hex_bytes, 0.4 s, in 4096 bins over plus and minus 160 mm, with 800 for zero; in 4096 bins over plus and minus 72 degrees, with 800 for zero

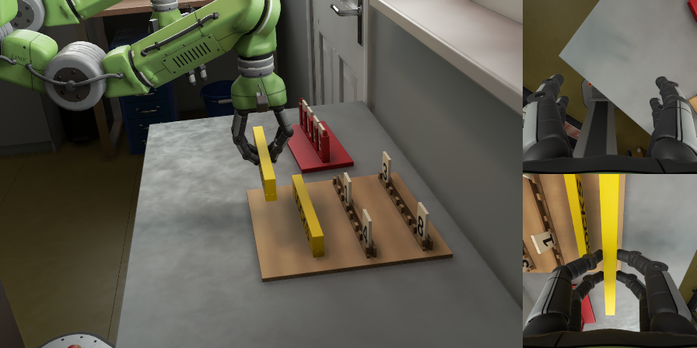R -31 454 942, 0 100 0, -99 0 -12, 12, tips 19 -14 146, 18 15 146, -18 14 146, -18 -14 146. L -237 415 1324, 0 100 0, 78 0 -62, 126, tips 18 74 147, 18 -74 147, -18 -74 147, -18 74 147. Base. Camera 1389, -4 47 88, 100 8 0

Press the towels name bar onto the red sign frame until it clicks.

3F05DC7A57FD7FD7D5FFE800800800800800800800800800800800800805802803800800800000800800800800800800800800800800800800800800800
